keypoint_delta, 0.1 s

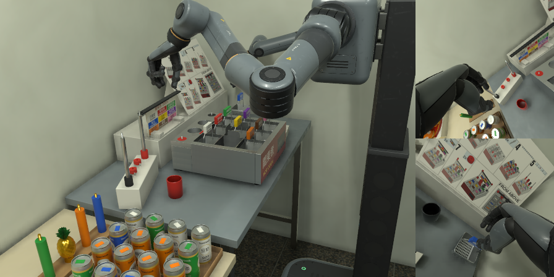R 123 555 1893, 1 100 0, -91 1 41, 27, tips 16 25 124, 25 69 124, 6 69 125, -13 40 66. L -136 321 1149, 0 100 0, 90 0 -43, 28, tips 17 -25 124, 25 -69 124, 6 -69 125, -13 -40 66. Base. Camera 741, -2 40 91, 100 5 0

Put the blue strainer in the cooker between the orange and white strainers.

R509516515498500501506500498t500500500i500499500m500500500r500500500 L500500500495500501503500497t500499500i500501500m500500500r500499499 B500500500
